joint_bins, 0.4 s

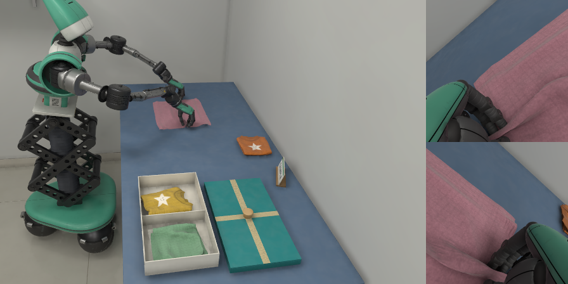R joints 93 41 -99 88 52 -54 62, 630 -149 15, 0 0 -100, 100 3 0, 9, tips 15 32 125, 21 55 126, 4 55 125, -12 57 121, -28 55 109. L joints 87 40 -92 90 47 -60 65, 625 140 15, 0 -1 -100, -100 -4 0, 8, tips 15 -33 125, 21 -55 126, 4 -56 125, -13 -50 122, -28 -55 109. Torso joints 208. Base. Camera 325 -1895 990, 22 82 -52, 97 -22 7

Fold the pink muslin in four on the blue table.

128 128 128 128 128 128 128 1 128 132 128 128 123 127 128 123 128 128 123 128 128 125 128 128 128 128 128 128 128 128 0 128 123 128 128 133 127 128 133 128 128 129 128 128 131 128 128 128 128 128
